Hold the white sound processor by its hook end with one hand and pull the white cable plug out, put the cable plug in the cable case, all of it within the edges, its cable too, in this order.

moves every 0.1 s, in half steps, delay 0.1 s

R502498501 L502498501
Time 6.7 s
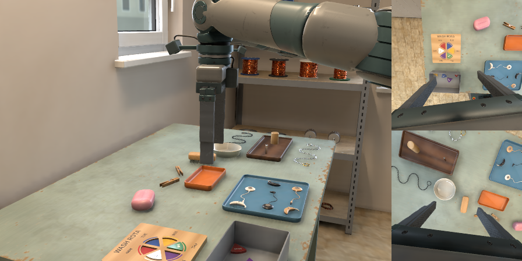C515 R518569590500600500480500402128e590512636 L511560444500600500520500598128e571505385

R508502488496506498500 L507502508500494500500
R517506466489518495491 L514508521500484500493
R528514438481532488500 L524518537500472500500
R536520413474544485484 L531526551500462500483
R543526394467552481500 L536534562500454500500
R548530381463558480484 L541540571500446500484
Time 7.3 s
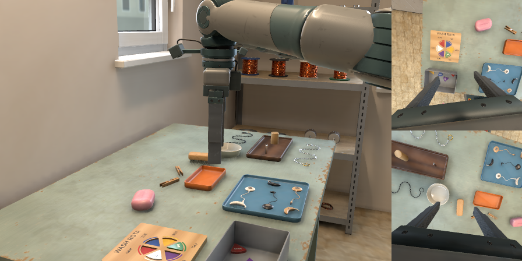C515 R522572581505599490464492407103e589516635 L514563450500600500505500600104e569506386

R548530376461562479500 L545544576500442500500
R547532374460564478485 L547548577500438500485e476504531
R543532372460564478500e505556512 L547550577500438500500
R542532371460564478484 L545552576502438501484
R539534372460564478500 L544556573502438501500
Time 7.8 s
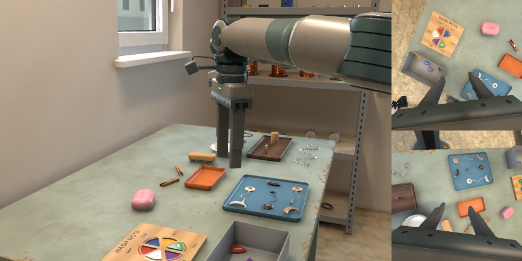C515 R531578556508592462427480434058e590526637 L522573464500600499465501594059e565506392

R536538373458564477484 L542560572502438501484
R533540374458566477500 L541564570500438500500
R528542376458566477484 L540566569500438500484
R523544377460566478500 L538570563500438500500
R517548379460564478493 L533574559502438501495e470528543
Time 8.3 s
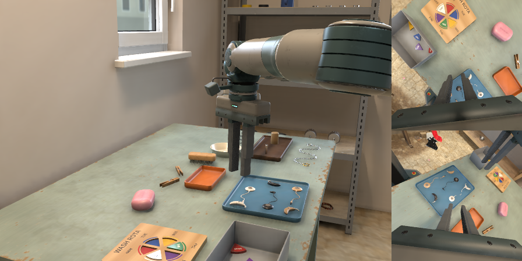C515 R537586531499578438404481478024e592540639 L530585478500600499430500571025e559510400

R512552385460562478500 L529574550502442501500e473528540
R506556394461560480500 L524572541502446501500e477528538
R501552409466554483500 L518566531502454501500
R497546429471544486500 L514556522502462501500
R495532451478530491500e503550481 L508538515502474501500
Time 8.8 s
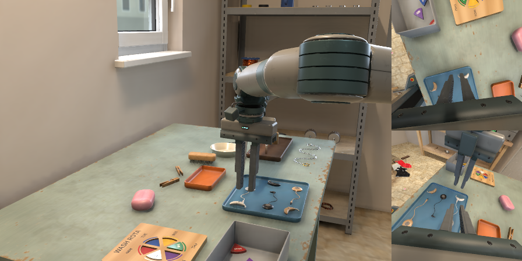C515 R538597510480563425402495521017e592554635 L534600487500600499409500540020e554515407

R498520472487518496500e504532488 L505522507500484500500
hold
hold
L502498501
hold
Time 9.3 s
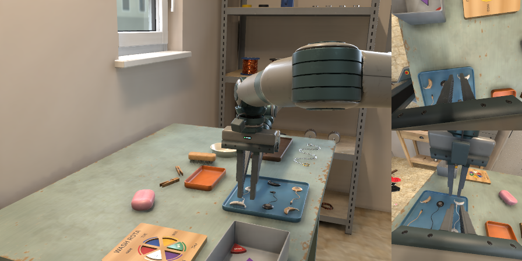C515 R537601506474558422405500532017e593558634 L535604488500600499405500531020e554517408

hold
hold
hold
R504496502 L504496502
hold
R504496500
L503496499
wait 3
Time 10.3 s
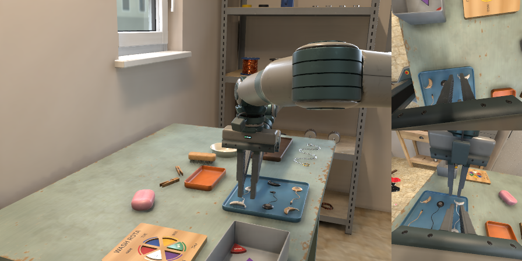C515 R537601506474558422405500532017e593557634 L535603488500600499405500532020e554516408

R500502496 L500514500
R497506487 L498528499
R494514481500498500500 L496538498500498500500
R492518476 L496538498
R491520473 L498532499
R494518472 L500524500
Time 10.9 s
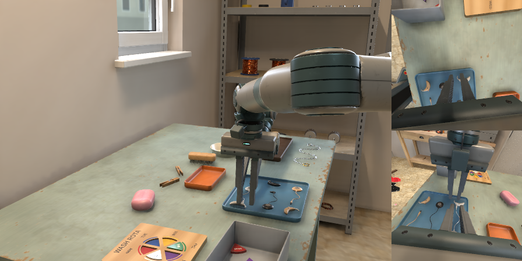C515 R536603503475558422405500531017e591559630 L534609488500600499405500531020e553520408

R494516477 L503514499
R496512480
R496508489
hold
hold
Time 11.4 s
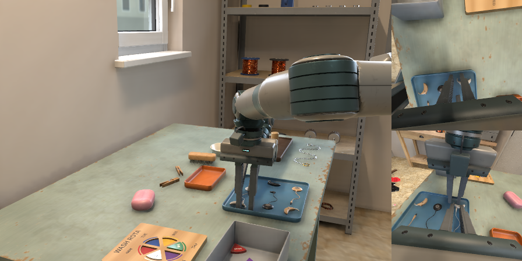C515 R534606499475558422405500531017e589561627 L534612488500600499405500531020e553521408

L502498501500500500480
hold
hold
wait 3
R503502495
R501506489
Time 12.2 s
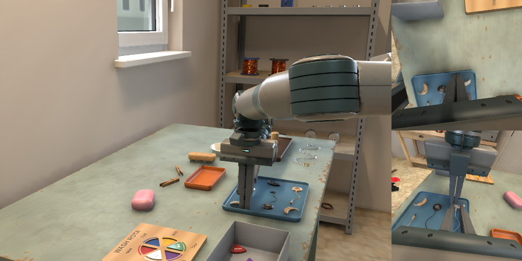C515 R534606499475558422405500531017e589561627 L534612488500600499405500531003e553521408

R501508485
R499510484500502500500
R499510488
R499510493
R502506496
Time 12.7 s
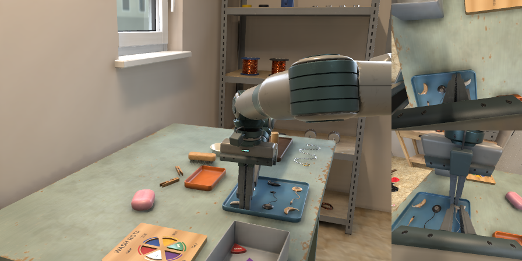C515 R534608496474558422405500531017e588563624 L534612488500600500405500531003e553521408

hold
hold
hold
R502498501500500500483
hold
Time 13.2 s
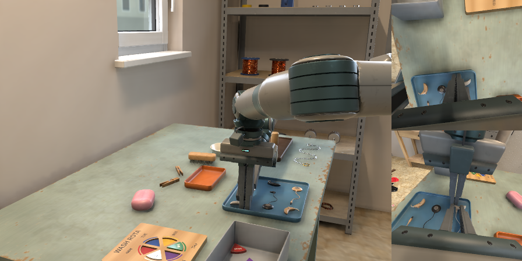C515 R534609496474558422405500532016e589564624 L534612488500600499405500531003e553521408

hold
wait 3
R504498504
R505498507
R507498512
R508498515
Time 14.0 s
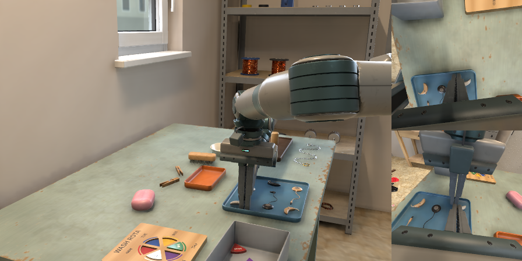C515 R534609496474557422405500532004e589564625 L534612488500600500405500531003e553522408

R508496520
R507496521
R506496514
hold
hold
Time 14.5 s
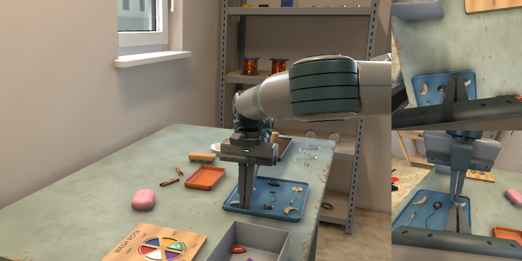C515 R535609499474558422405500532004e590563627 L534612488500600499405500531003e553521408

hold
R507484512 L502498501500500500510
R510466525e506476523 L502494501
R513446538e510458538 L503476499
R514430545 L502454496500500500517
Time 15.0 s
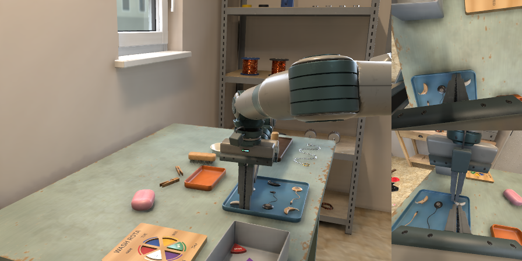C515 R536605502474558423405500532004e591561630 L534611488500600499405500531003e553521408

R513412551 L498426486
R508402555 L494408472500500500540
R499394560 L486400453500500500540
R490396566500500500500 L480402437500500500540
R476402575 L476414421500500500540e539460443
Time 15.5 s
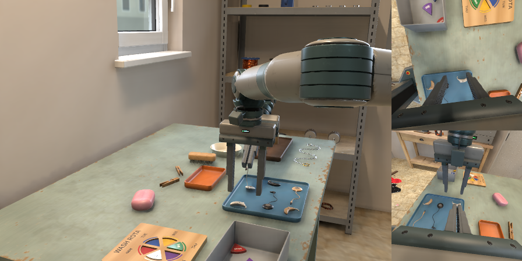C515 R536587513474558423405500532004e595549640 L532595482500600500405500531083e557513402

R463416584500502500500 L475428416500500500540
R449434593 L476448421500500500529
R440454598500504500500 L481464435
R435474600 L487480458
R434490597
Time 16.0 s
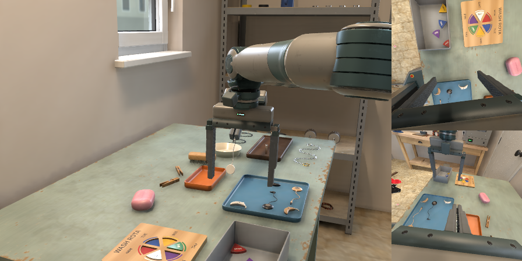C515 R526574531473558423406500534004e600543647 L527585468500600500405500531128e565509391

R438504590500504500500 L499494493
R446508578
R456512563
R464510549
R478508531
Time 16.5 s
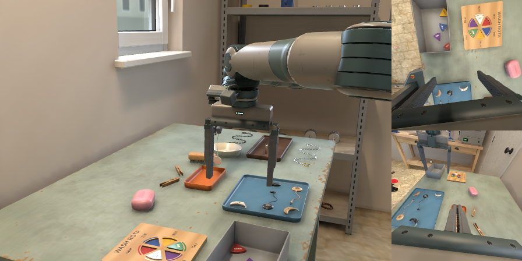C515 R516576546472558423406501535004e603545649 L527584467500600500405500531128e565509391

hold
hold
hold
hold
hold
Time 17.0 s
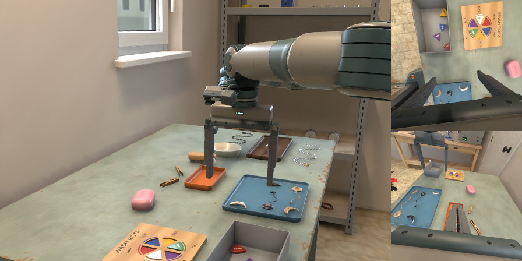C515 R514577548471558424406500535004e603546649 L527584467500600500405500531128e565509391

hold
hold
R503510508
R505522513e507510504
R505538516e511516505
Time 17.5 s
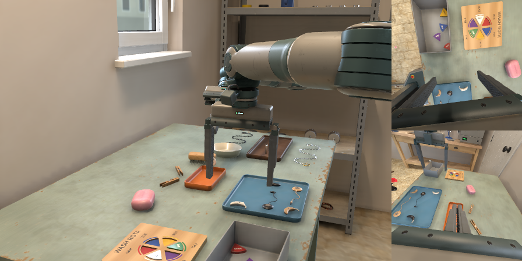C515 R514578549471558424406500535004e603546649 L527584467500600500405500531128e565509391

R505546509
R496548489
R490546466
R482546446
R478548436
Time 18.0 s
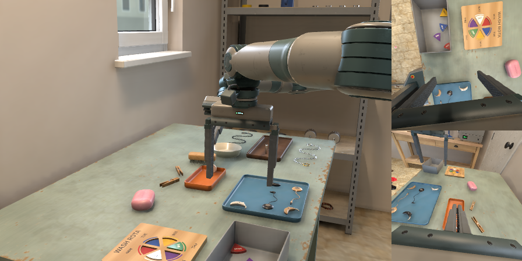C515 R513587546472558423406500535004e602550647 L527584467500600500405500531128e565509391

R476552432
R477556433
R478560436
R481564439
R483560449
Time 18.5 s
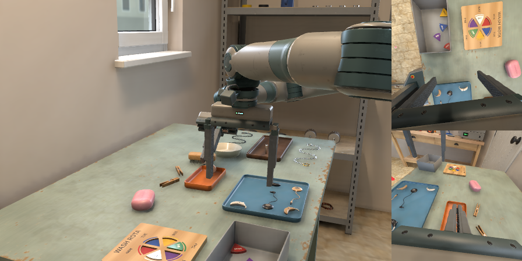C515 R508599533472558423406501535004e595557637 L527584467500600500405500531128e565509391

R486556457
R491548469
R493538479
R498522486 L502498501
R501512494500500500514
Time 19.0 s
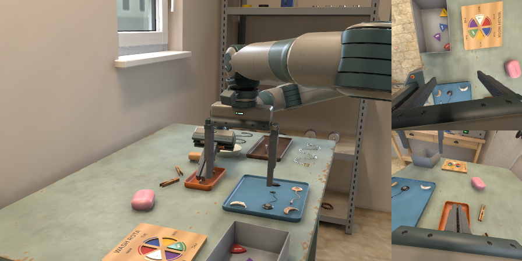C515 R506608526472558423406500535004e592562630 L527584467500600500405500531128e565509391

hold
hold
hold
hold
hold
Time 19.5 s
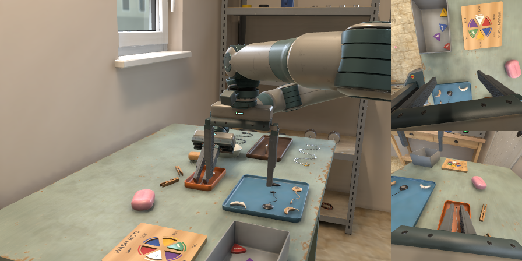C515 R505609526472558423406500535018e592563630 L527584466500600500405500531128e565509391

R503476504
R504454506499500502514
R506426514
R511410523500500500540
R515400537500500500540
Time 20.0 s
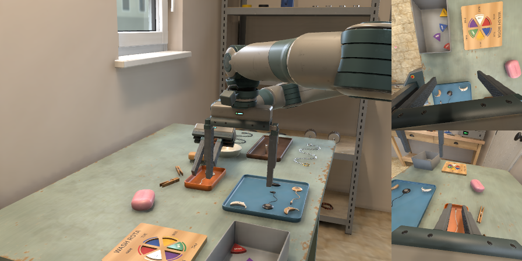C515 R506600528471557423406500535058e592558633 L527584466500600500405500531128e565509391

R521396548500500500540
R524404559500500500537e526446551
R527414563500500500530
R526432560
R522450551
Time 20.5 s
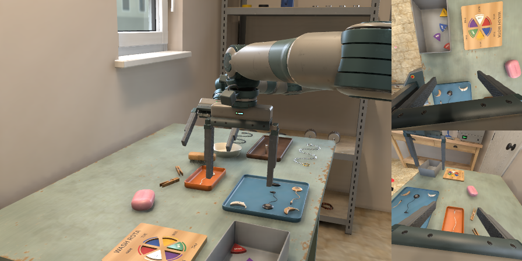C515 R510582539471558424407500536128e597548642 L527584467500600500405500531128e565509391

R515470532
R509484518
hold
hold
hold
